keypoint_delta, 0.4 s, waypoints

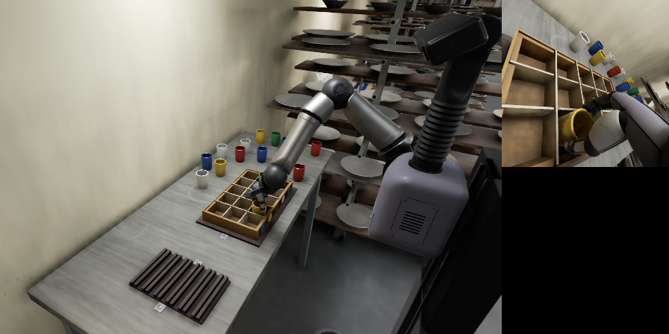R 50 630 819, 3 100 1, -31 0 95, 42, tips 13 9 105, 20 63 106, 5 64 105, -9 35 47. Base. Camera 696, 2 50 86, 100 -4 0

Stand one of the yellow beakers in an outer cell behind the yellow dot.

R500503500502500496499500504t500497500i500502500m500502500r500500500 B500500500
